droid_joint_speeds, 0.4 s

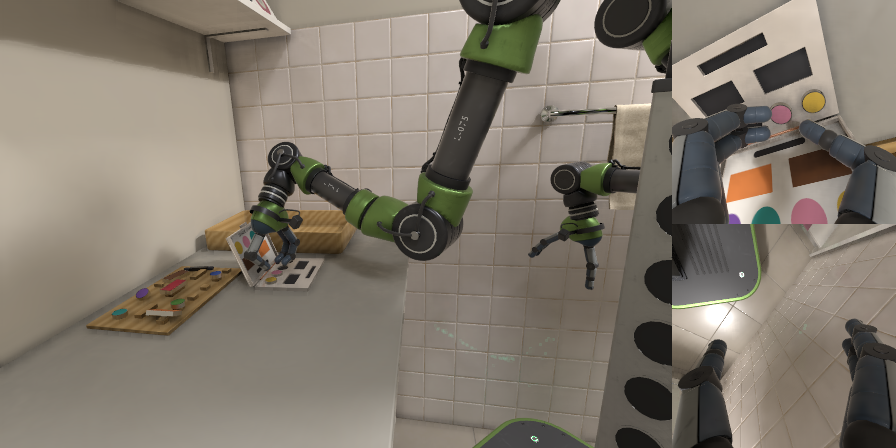R joints 4 -47 136 -1 -110 -4, 175 -226 738, 31 0 -95, 95 0 31, 126, tips 0 -75 146, 12 74 147, -12 74 147. L joints 20 12 102 -42 -107 -108, 473 443 826, 0 0 -100, -32 95 0, 27, tips 0 24 129, 12 -20 130, -12 -21 130. Torso joints 560. Base. Camera -248 741 1130, 81 -52 -26, -56 -83 -5

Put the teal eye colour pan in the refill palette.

[0.00, 0.00, 0.00, 0.00, 0.00, 0.00, 0.00, 0.000, 0.000, 0.000, 0.000, 0.000, 0.000, 0.000, 0.000, 0.000, 0.43, 0.06, 0.12, 0.05, 0.05, -0.35, 0.77, 0.000, 0.001, 0.003, 0.000, 0.000, 0.000, 0.000, 0.000, 0.000, 0.000, 0.000, 0.000, 0.000]
